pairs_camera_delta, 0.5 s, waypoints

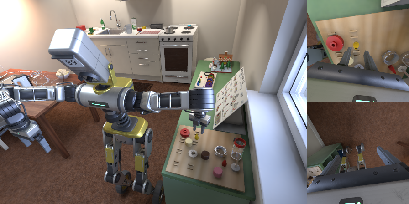R -499 190 718, 10 80 59, -94 -12 33, 110. L 268 168 994, 10 80 59, 77 31 -56, 38. Base. Camera 831, -10 -80 -59

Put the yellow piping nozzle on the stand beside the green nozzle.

L: position x=+0 y=+48 z=+40 rotation rx=-0.1 ry=+0.0 rz=+0.5
